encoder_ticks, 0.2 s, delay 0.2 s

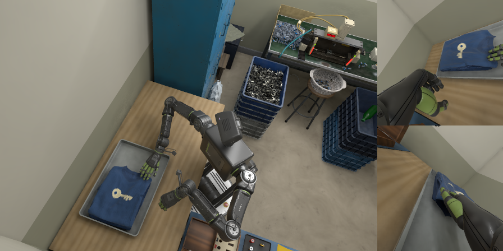R joints 17 71 -45 129 23 -32 43, 421 -207 822, 30 17 -94, 82 46 35, 24, tips 55 104 74, 27 142 100, 5 144 112, -17 144 96, -40 123 85. L joints 98 36 -78 113 72 -87 62, 468 74 1035, -5 2 -100, -97 25 5, 30, tips 15 -24 124, 21 -70 126, 4 -69 125, -13 -70 122, -28 -72 109. Torso joints 368. Base. Camera 705 406 2490, -35 -41 -84, -84 54 9
2245,2855,1541,3514,2315,1683,2542,24,55,104,74,27,142,100,5,144,112,-17,144,96,-40,123,85,3165,2454,1158,3331,2867,1058,2753,30,15,-24,124,21,-70,126,4,-69,125,-13,-70,122,-28,-72,109,368,0,0,2048

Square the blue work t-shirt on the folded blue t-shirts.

2293,2882,1546,3546,2386,1649,2525,29,55,104,74,27,145,97,4,153,103,-17,144,98,-40,123,85,3165,2454,1158,3332,2867,1058,2753,30,15,-25,124,21,-70,125,4,-69,125,-13,-70,122,-28,-71,109,368,0,0,2048
